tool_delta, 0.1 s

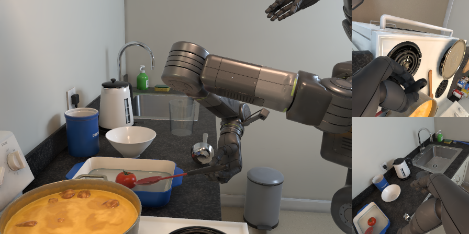R 323 9 1149, -70 64 -32, -36 6 93, 96, tips 15 -12 123, 21 106 124, 4 106 125, -13 107 122, -28 104 102. L 107 386 814, -63 -3 -77, -35 -88 32, 9, tips 16 -35 124, 20 -59 125, 5 -59 126, -13 -59 121, -28 -55 109. Camera 548, 1 30 95, 100 -2 0

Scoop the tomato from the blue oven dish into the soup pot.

R500501500 L483496500496499506491t504468485i499519492m499512495r501505498l500500500
